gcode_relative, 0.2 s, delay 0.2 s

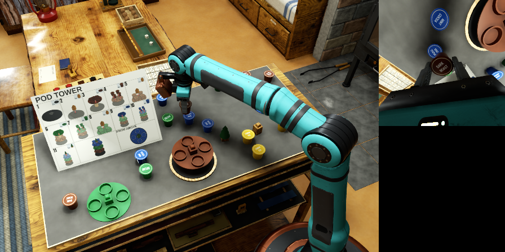R 735 180 138, 0 -1 -100, -77 64 0, 50. Camera -93 673 1097, 57 -35 -75, -55 -84 -2

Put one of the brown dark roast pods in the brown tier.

G91 G1 X-37.0 Y20.9 Z-1.8 A0.3 B-0.4 C-4.1 S48.3
